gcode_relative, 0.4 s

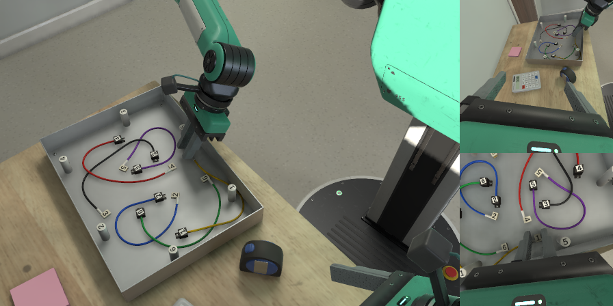R 445 -344 31, 43 -17 -89, -34 -94 1, 19. L 597 56 256, 17 -81 -56, -92 7 -38, 110. Camera 789 118 748, -44 -43 -79, -70 71 0

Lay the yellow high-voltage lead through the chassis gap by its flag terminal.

T1 G91 G1 X-7.3 Y3.2 Z60.8 A0.1 B0.0 C0.0 S58.7
